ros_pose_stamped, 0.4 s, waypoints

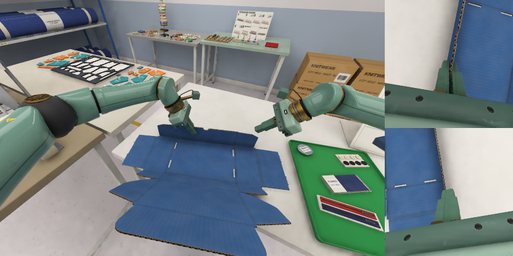R 600 -184 909, 15 62 -77, 99 -3 17, 0. L 606 60 863, -2 -49 -87, -100 4 0, 3. Base. Head 7 44. Camera 186 10 1286, 71 9 -69, 13 -99 0
right_pose: {position: {x: 0.5995, y: -0.1836, z: 0.9091}, orientation: {x: -0.657, y: -0.674, z: -0.292, w: 0.171}}
right_gripper: {position: 0.0000}
left_pose: {position: {x: 0.6063, y: 0.0597, z: 0.8626}, orientation: {x: 0.670, y: -0.697, z: 0.178, w: 0.184}}
left_gripper: {position: 0.0027}
base: {forward: 0.0000, left: 0.0000, turn_left: 0.000}
head: {pan: 0.126, tilt: 0.767}

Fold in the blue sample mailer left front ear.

right_pose: {position: {x: 0.6090, y: -0.1776, z: 0.8565}, orientation: {x: -0.660, y: -0.674, z: -0.288, w: 0.165}}
left_pose: {position: {x: 0.6064, y: 0.0610, z: 0.8569}, orientation: {x: 0.670, y: -0.698, z: 0.175, w: 0.185}}
left_gripper: {position: 0.0000}
base: {forward: 0.0001, left: 0.0000, turn_left: 0.000}
